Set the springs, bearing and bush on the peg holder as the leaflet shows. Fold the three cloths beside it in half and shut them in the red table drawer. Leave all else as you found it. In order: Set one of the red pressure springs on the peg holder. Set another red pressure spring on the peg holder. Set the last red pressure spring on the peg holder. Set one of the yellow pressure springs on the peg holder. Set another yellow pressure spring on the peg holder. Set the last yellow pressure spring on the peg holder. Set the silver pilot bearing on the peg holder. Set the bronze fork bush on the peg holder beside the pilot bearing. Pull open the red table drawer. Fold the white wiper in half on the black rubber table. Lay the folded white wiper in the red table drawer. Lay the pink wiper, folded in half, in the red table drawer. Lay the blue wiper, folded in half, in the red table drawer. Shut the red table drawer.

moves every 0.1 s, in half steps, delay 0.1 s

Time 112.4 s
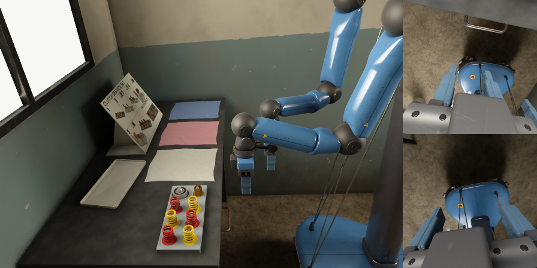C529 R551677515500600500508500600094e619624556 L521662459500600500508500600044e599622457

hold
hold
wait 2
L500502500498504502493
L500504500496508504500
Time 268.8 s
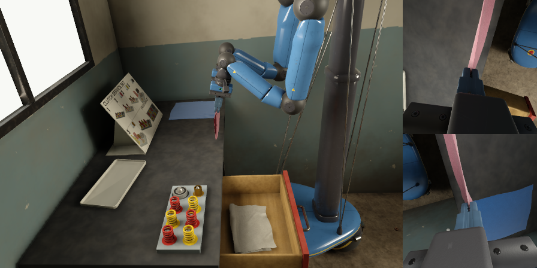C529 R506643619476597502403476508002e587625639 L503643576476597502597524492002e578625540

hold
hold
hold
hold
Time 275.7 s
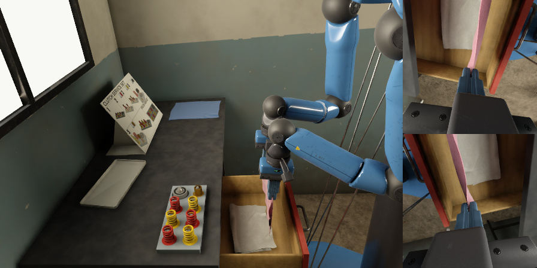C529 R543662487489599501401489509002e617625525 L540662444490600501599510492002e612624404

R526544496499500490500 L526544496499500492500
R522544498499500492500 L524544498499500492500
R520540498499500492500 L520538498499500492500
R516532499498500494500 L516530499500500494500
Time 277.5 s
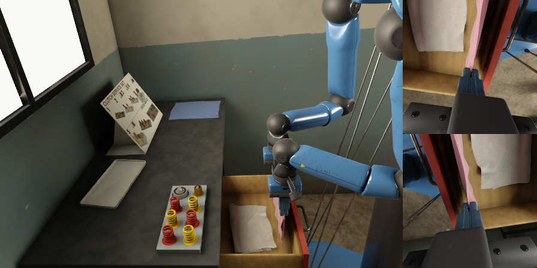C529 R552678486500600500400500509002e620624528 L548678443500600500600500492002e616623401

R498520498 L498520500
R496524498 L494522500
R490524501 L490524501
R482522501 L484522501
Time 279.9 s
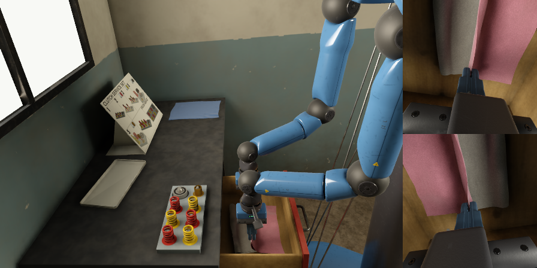C529 R526705488500600500400500509002e598625516 L522705445500600500600500492002e593625414

R482524501 L482524501
R484520501 L484520501
R486516501 L488516501
R492510501 L492510501
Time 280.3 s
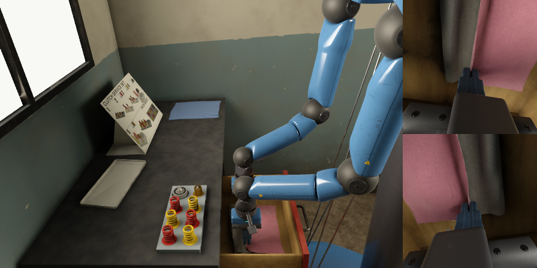C529 R522710489500600500400500509002e593624514 L518710445500600500600500492002e588625416

R496506500 L496506500
R498502500
hold
hold
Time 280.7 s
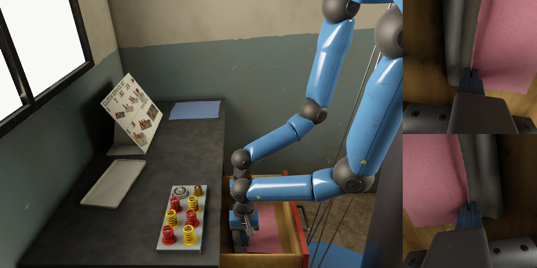C529 R520712489499600500400499509002e591624514 L517712445500600500600500492002e586624417

hold
R502500500500500498540 L500500500500500500540
R500500500500500498540 L500500500500500500540
R500500500500500500540 L500500500500500500540
R500500500500500500540 L500500500500500500540
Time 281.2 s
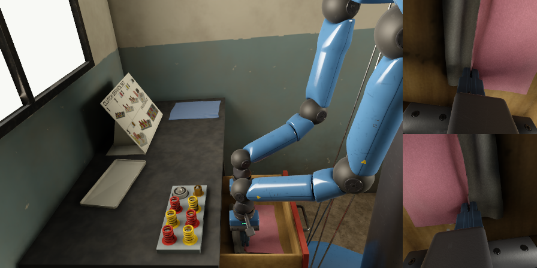C529 R520712489500600500400500509002e590624513 L517712445500600500600500492006e586624417

R500500500500500500540 L500498500500500500536
hold
hold
hold
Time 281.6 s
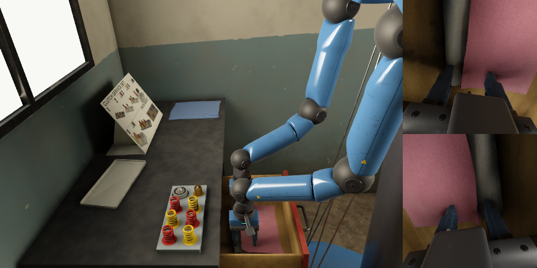C529 R520712489500600500400500509055e590624513 L517712445500600500600500492056e586624417

hold
hold
R502490500 L500492500
R502480500 L502482500
R502470500 L502470500
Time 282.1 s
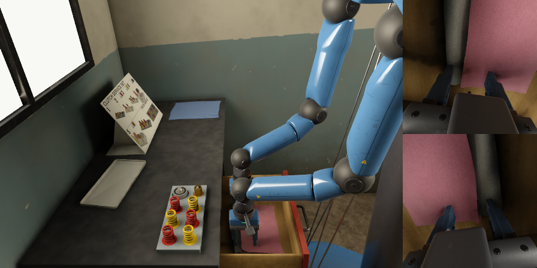C529 R521711489500600500400500509056e591624514 L517711445500600500600500492056e586624417

R502460500 L504460500
R504450500 L504450500
R506444499 L504444500
R506440500 L506440500
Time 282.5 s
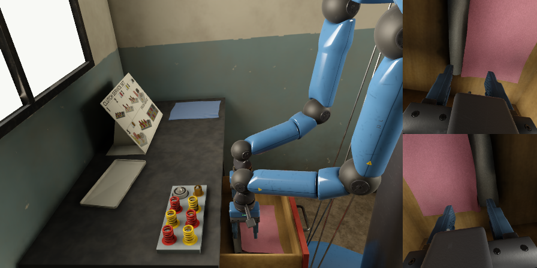C529 R521701489500600500400500509056e594624515 L517701445500600500600500492056e589625416

R506440499 L508440499
R506442500 L506442500
R504440500 L506442500
R502440500 L502440500
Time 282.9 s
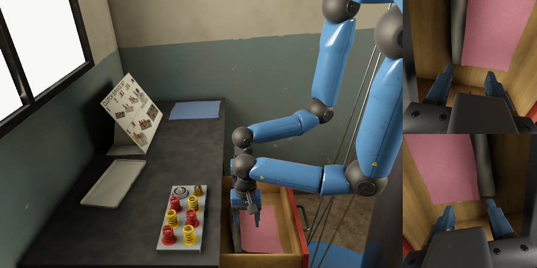C529 R523688489500600500400500509056e597625516 L519688445500600500600500492056e593625414

R498442500 L498442500
R496452500 L494450500
R494460501 L494460501
R496472498 L496474500
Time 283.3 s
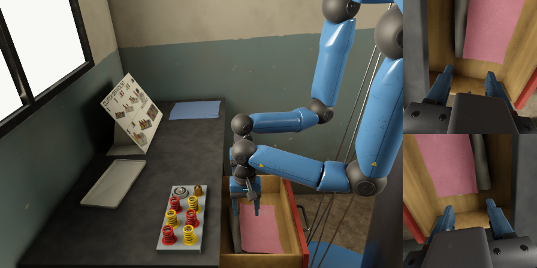C529 R522676489500600500400500509056e597625516 L518676445500600500600500492056e592625414

R498482498 L498484500
R500492500 L500492500
hold
hold
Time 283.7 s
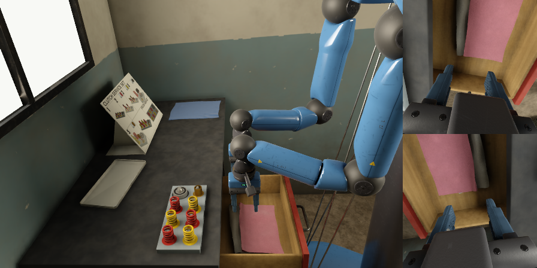C529 R522673489500600500400500509056e596625515 L518673445500600500600500492056e591625415

R498500504500504500500 L498498504
R497498508500510500500 L497496506
R497498512500516500500 L495494508
R497496516500522500500 L495492512
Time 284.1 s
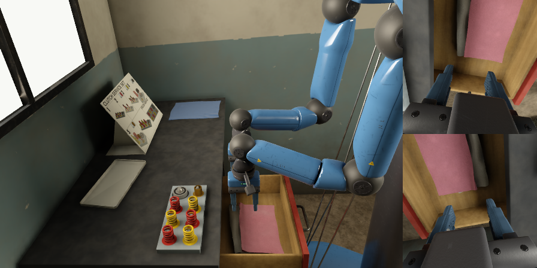C529 R521672490500600500401500514056e596625516 L518672446500600500600500492056e591625415

R496496520500528500500 L493490517
R494496523500532500500 L491490517
R494496523500534500500 L492490519
R494494523500534500500 L492492521
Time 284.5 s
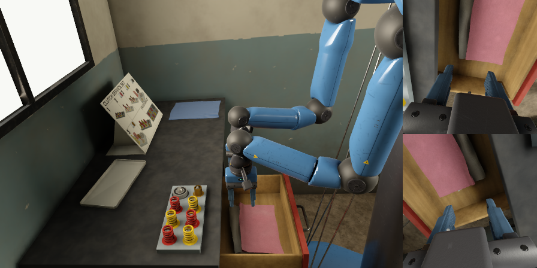C529 R520672494500600500406500535056e596625516 L516670449500600500600500492056e588625417

R496494524500534500500 L492494521
R496496524500534500500 L492494519
R494496525500534500500 L492496521
R494494523500534500500 L492498521
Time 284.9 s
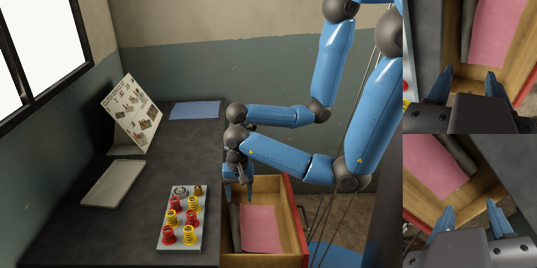C529 R519671500500600500419500559056e596625517 L514669454500600500600500492056e585624419

R494494523500534500500 L494498521
R494496525502532500500 L494498523
R494496525502532500500 L492498523
R494496523500534500500 L492500521
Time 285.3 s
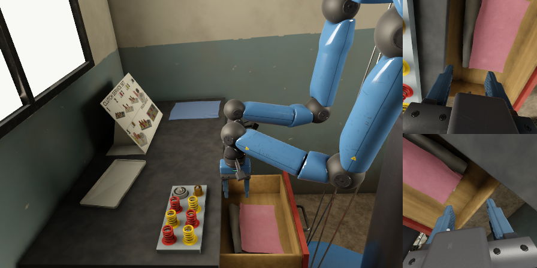C529 R518670505500600500437500577056e595625517 L512669459500600500600500492056e582623421

R494496523500534500500 L492500523
R494498523500534500500 L494498523
R494498521500534500500 L494498521
R492498521500534500500 L492498521
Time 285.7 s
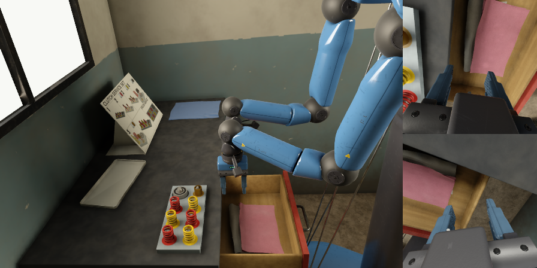C529 R516669510500600500459500591056e594624518 L511669464500600500600500492056e579623423

R492500521500532500500 L492498523
R492500521500532500500 L494500523
R494500521500534500500 L494500521
R494500521500534500500 L492498521
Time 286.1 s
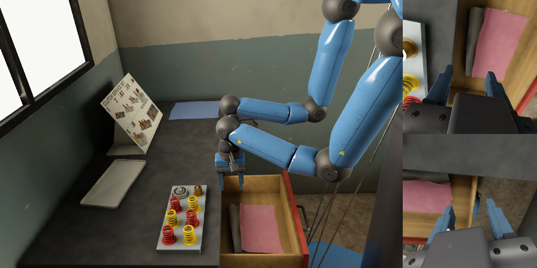C529 R514669515500600499484501599056e593624519 L509669469500600500600500492056e576622426

R494500521502534500500 L492498521
R494498521502534500500 L492500523
R494498521500534500500 L492500523
R492500521500534500500 L492498521
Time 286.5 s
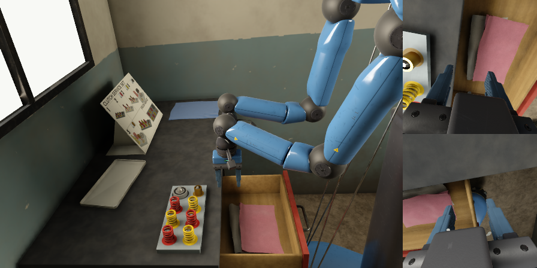C529 R513669519500600500511500599056e592624519 L507669473500600500600500492056e573620429

R492500521500534500500 L492498521
R494500521500532500500 L492500521
R494498521500532500500 L492500521
R494498521500534500500 L492500521
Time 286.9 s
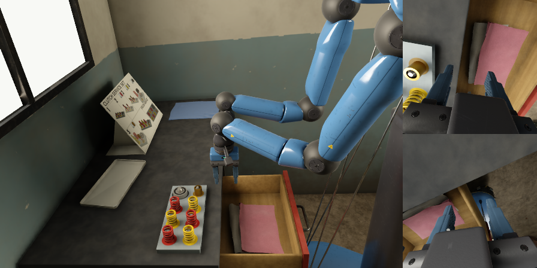C529 R511669524501600500536500593056e590624520 L505668478500600500600500492056e570619432

R494500521500534500500 L492500521
R492500521500534500500 L490498523
R492500521500534500500 L492500521
R492500521502534502500 L492498521
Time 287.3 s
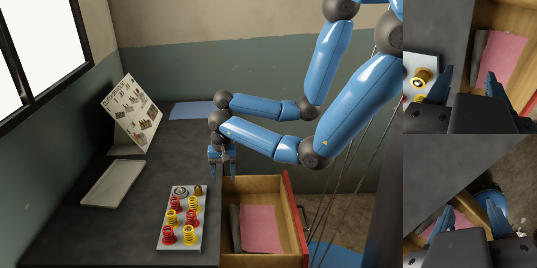C529 R510669529501600499559500581056e588623521 L503669483500600500600500492056e567617435

R492498521502534502500 L492498521
R492498521500532500500 L492500521
R490500521500532500500 L490500521
R488500521500534500500 L490500521
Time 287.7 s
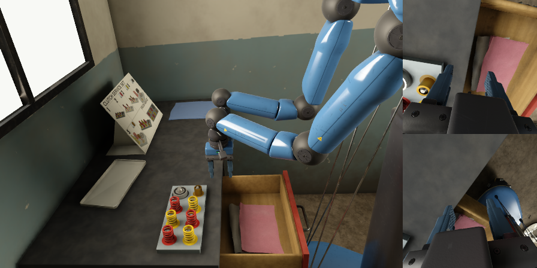C529 R508669533500600500578500563056e586623522 L501669488500600500600500492056e564615438

R488498521500534500500 L490498521
R490500521500534500500 L492500521
R490500521500534500500 L492500523
R488498521500534500500 L492498521
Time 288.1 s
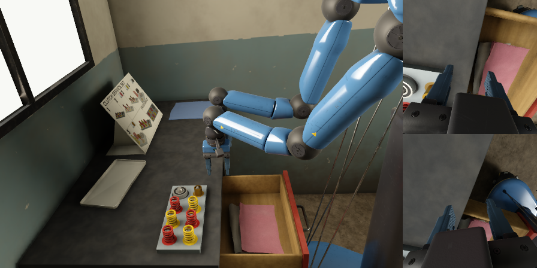C529 R505669538500600500592500540056e583622524 L499669492500600500600500492056e561612442

R488498521500534500500 L492498521
R488500521500532500500 L492500521
R488500521500532500500 L492500521
R490500521500532500500 L492498521
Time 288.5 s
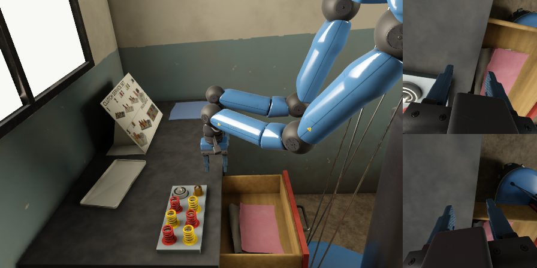C529 R502669543500600500599500515056e580621525 L497669497500600500600500492056e558609445

R492500519500530500500 L492500519
R493498515500524500500 L493500515
R495498508502516500500 L497500508
R496500504502508500500 L499498506
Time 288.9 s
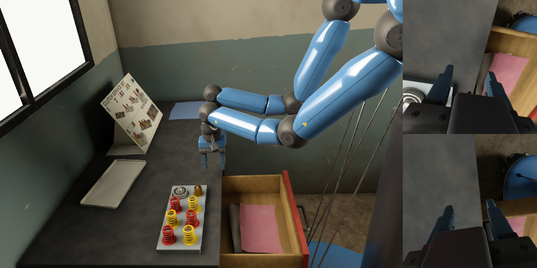C529 R500669547500600500600500495056e577620527 L495669501500600500600500492056e556606448

R498500502500504500500
hold
hold
L500500500
B500496500
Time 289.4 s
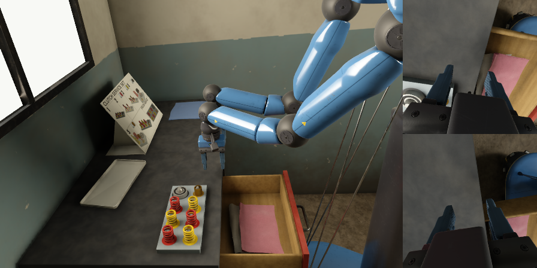C529 R500669547500600500600500491056e576620527 L495669501500600500600500492056e555606449

B500488500
B500478500
B501470500
B501463500
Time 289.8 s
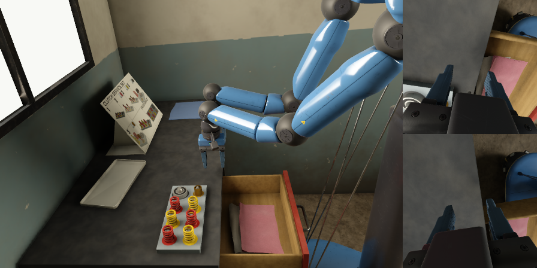C529 R500669551500600500600500492056e577620532 L495669505500600501600500492056e556606454

B501457500
B501452500
B501448501
B501446501
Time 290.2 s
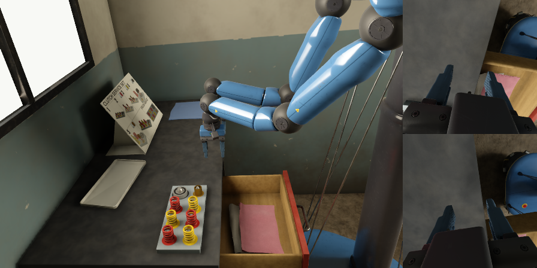C529 R501669571500600500600500492056e578620551 L497669525500600500600500492056e557606473

B501444500
B501445500
B500446500
B500449500
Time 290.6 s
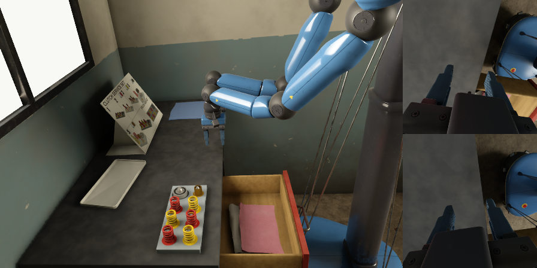C529 R503669595500600500600500492056e579620575 L498669549500600500600500492056e559606497

B501453500
B501459500
B501465500
B501473500
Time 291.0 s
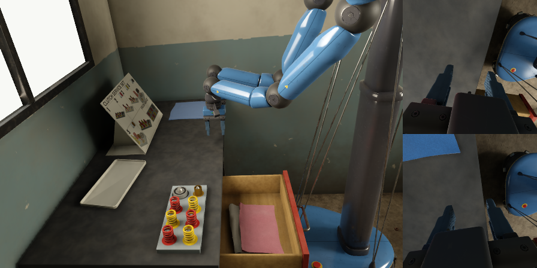C529 R504669616500600500600500492056e581620596 L500669571500600500600500492056e560606518

B500481501
B500489500
B501495500
B504492500
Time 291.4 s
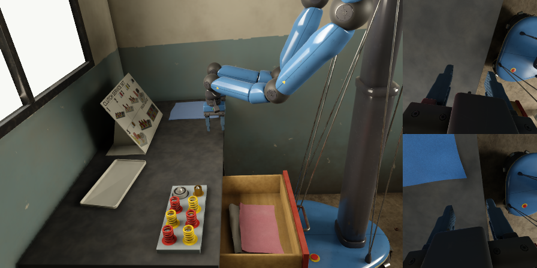C529 R505669626500600499600500492056e582620606 L500669580500600500600500492056e561606527

B509483500
B515471500
B520461500
B523453500
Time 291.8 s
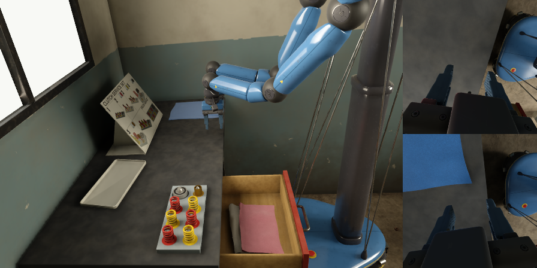C529 R502668631500600501600500492056e578620613 L498668585500600501600500492056e558606534

B526448500
B528445500
B529444500
B528445500
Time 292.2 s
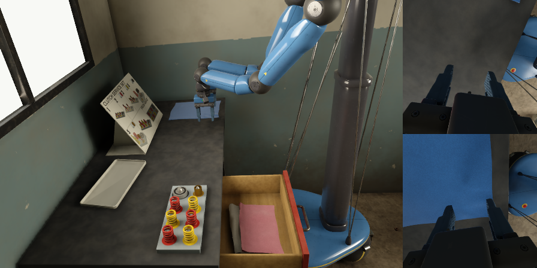C529 R492669656500600500600500492056e569620636 L488669610500600500600500492056e548606558

B527447500
B525451500
B522457500
B518465500
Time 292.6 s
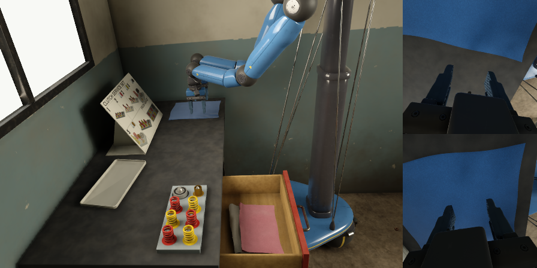C529 R482669681500600500600499492056e559620661 L477669635500600500600500492056e538606582

B513474500
B508485500
hold
hold
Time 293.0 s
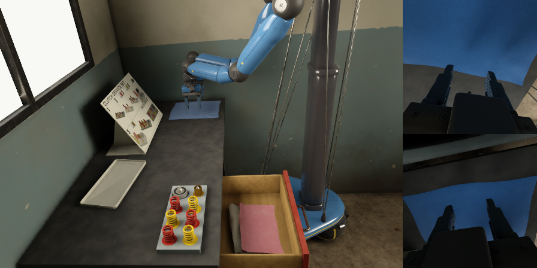C529 R477670694501600499600499492056e554620674 L472669648500600499600500492056e533606595

hold
hold
hold
hold
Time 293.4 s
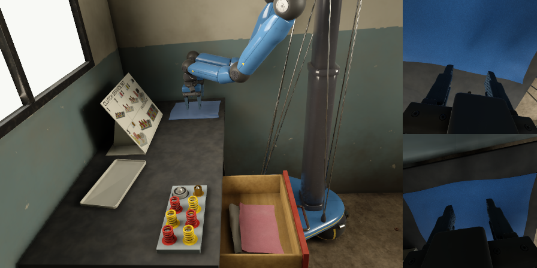C529 R477669692500600500600500492056e554620673 L473668646500600500600500492056e533606595

hold
hold
hold
hold
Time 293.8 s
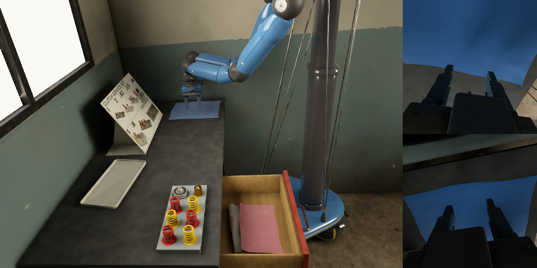C529 R477669693500600500600500492056e554620673 L472669648500600500600500492056e533606595

R500506500 L500506500
R500516500 L498516500
R498526500 L496528500
R498534500 L496534500
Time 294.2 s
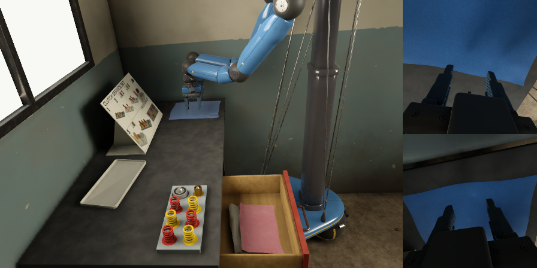C529 R477671693500600500600500492056e554620673 L472670647500600500600500492056e533606595

R500534498 L498536500
R500532498 L498532500
R500524500 L500524500
R500514500 L500514500
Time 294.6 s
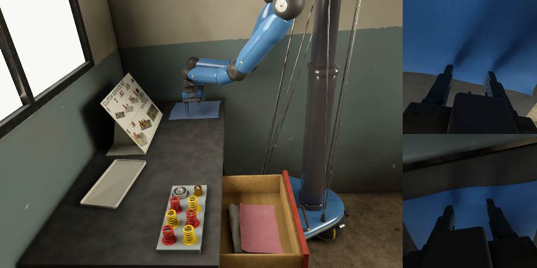C529 R477678693501600500600499492056e554620673 L472678647500600500600500492056e531604596

L500506500
hold
hold
R500500500 L502500500
R500502500 L502502500
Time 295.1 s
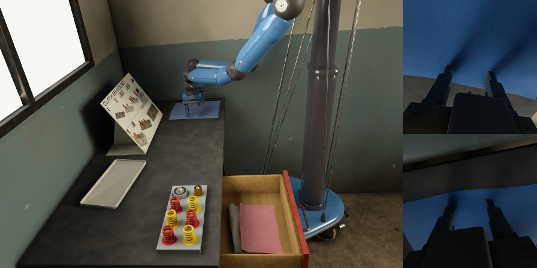C529 R477680693500600500600500492056e554620673 L471680647500600500600500492056e531604596

L500504500
R500502500 L500504500
L500502500
R500502500 L500502500
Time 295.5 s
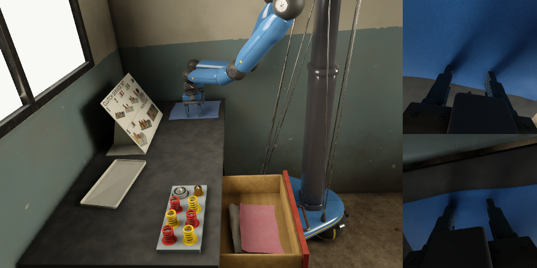C529 R477681693500600500600500492056e554620673 L472681647500600500600500492056e531603597

R500502500 L500504500
R500502500
R500504500
hold
R500504500 L500502500
R500504500500500500500
L500504500
R500506500
hold
R500504500
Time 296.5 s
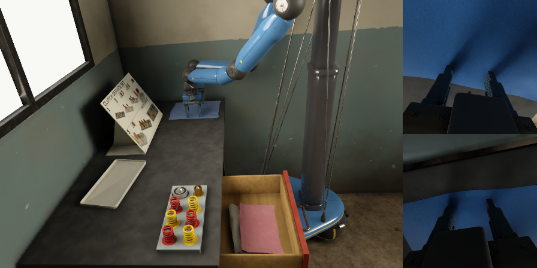C529 R477681693500600500600500492056e554620673 L472681647500600500600500492056e530603597

hold
hold
R500504500500500500497 L500504500500500500497
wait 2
L500502500
R500504500500500500497 L500502500500500500497
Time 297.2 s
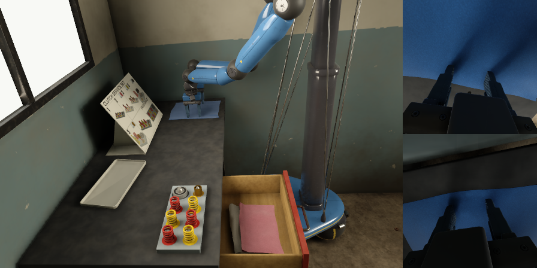C529 R477681693500600500600500492054e554620673 L472681647500600500600500492054e530603597

hold
R502504500500500500497 L500504500500500500497
hold
R500504500498500500497 L500502500500500500497
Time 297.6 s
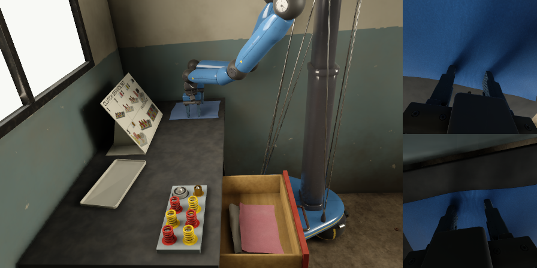C529 R477681693500600501600500492048e554620673 L472681647500600500600500492048e531603597

hold
R500504500500500500497 L500502500500500500497
hold
R500504500500500500497 L500504500500500500497
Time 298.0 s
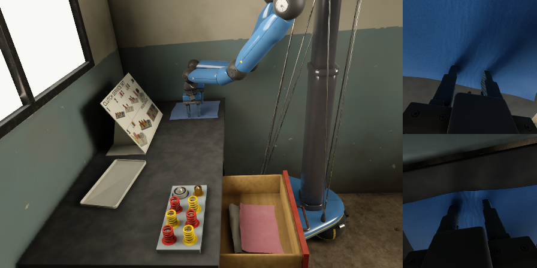C529 R477681693500600500600500492043e554620673 L472681647500600500600500492043e531604597

hold
R500504500500500500497 L498502500500500500497
hold
R500504500500500500497 L498504500502500500497
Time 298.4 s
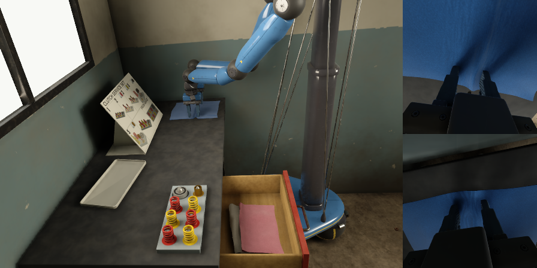C529 R477681693500600500600500492038e554620673 L472681647500600500600500492038e531603597

hold
R500502500500500500497 L500502500500500500497
R500504500
R500504500498500500497 L500504500500500500497
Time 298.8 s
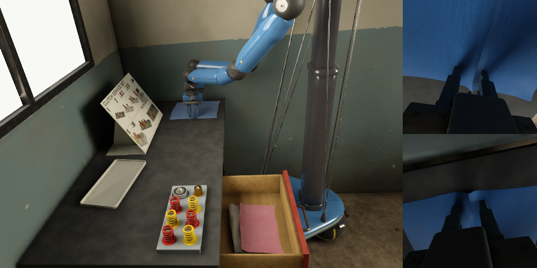C529 R477681693500600500600500492033e554620673 L472681647500600500600500492032e531604597

hold
R500504500500500500497 L500504500500500500497
hold
R498504500500500500497 L500502500500500500497
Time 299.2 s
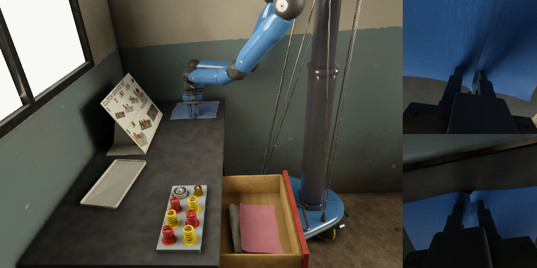C529 R477681693500600500600500492028e554620673 L472681647500600500600500492027e531604597

hold
R500504500500500500497 L498504500500500500497
hold
R500506500500500500497 L498504500500500500497
